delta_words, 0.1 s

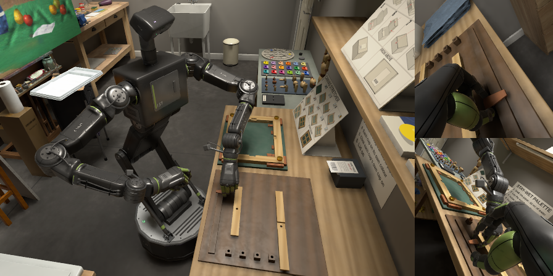R -121 774 717, 38 86 34, 65 -51 57, 36, tips 15 22 124, 24 72 125, 6 72 125, -10 40 66, -22 39 59. L 52 891 772, 0 100 1, 14 -1 99, 8, tips 15 -31 125, 15 -65 126, 7 -43 68, -10 -41 61, -21 -40 55. Base. Camera 926, -2 61 79, 100 3 0

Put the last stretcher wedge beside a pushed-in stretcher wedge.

R right 0 tipaway 0 close 1t500500500i500500500m500501500r500500500l500500500 L right 10 up 7 near 2 cw 1 close 8t501494498i501506499m500500500r500500500l500500500 B500500500
